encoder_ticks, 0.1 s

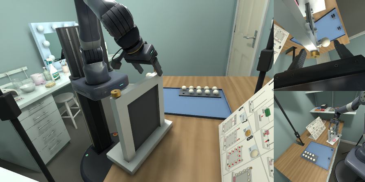R joints 17 35 82 33 79 57, 501 -10 284, -5 57 -82, -100 -8 0, 79. Torso joints 580. Base. Camera 843 -413 454, -66 62 -43, 72 68 -12
2241,2452,2980,2421,2949,2698,79,580,0,0,2048

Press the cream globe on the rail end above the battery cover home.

2238,2454,2984,2423,2942,2697,79,580,0,0,2048
